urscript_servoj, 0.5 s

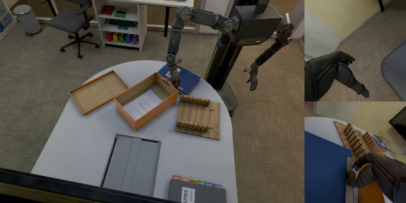R joints 21 111 -81 100 19 22 60, 275 -550 821, 0 0 -100, 96 29 0, 33, tips 13 17 105, 20 62 106, 5 62 105, -8 34 55, -18 33 50. L joints -26 42 -60 82 -69 -41 124, 106 244 502, 0 0 -100, -100 0 0, 81, tips 13 10 103, 18 -89 104, 3 -90 105, -11 -90 102, -24 -88 86. Torso joints 701. Base. Camera 1180 -836 1914, -57 7 -82, 10 100 1
servoj([0.3687, 1.9379, -1.4182, 1.7443, 0.3382, 0.3827, 1.0473]) # right
rq_move(152) # right
set_thumb([0.013, 0.017, 0.105]) # right
set_index([0.020, 0.062, 0.106]) # right
set_middle([0.005, 0.062, 0.105]) # right
set_ring([-0.008, 0.034, 0.055]) # right
set_little([-0.018, 0.033, 0.050]) # right
servoj([-0.4570, 0.7308, -1.0430, 1.4376, -1.2068, -0.7231, 2.1686]) # left
rq_move(0) # left
set_thumb([0.013, 0.010, 0.103]) # left
set_index([0.018, -0.089, 0.104]) # left
set_middle([0.003, -0.090, 0.105]) # left
set_ring([-0.011, -0.090, 0.102]) # left
set_little([-0.024, -0.088, 0.086]) # left
set_torso([0.701])
set_base([0.000, 0.000, 0.0000])

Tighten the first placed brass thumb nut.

servoj([0.3768, 1.9244, -1.4297, 1.7345, 0.3412, 0.3819, 1.0343]) # right
rq_move(182) # right
set_thumb([0.013, 0.024, 0.105]) # right
set_index([0.020, 0.055, 0.106]) # right
set_middle([0.005, 0.056, 0.105]) # right
set_ring([-0.008, 0.034, 0.054]) # right
set_base([0.000, 0.000, -0.0002])
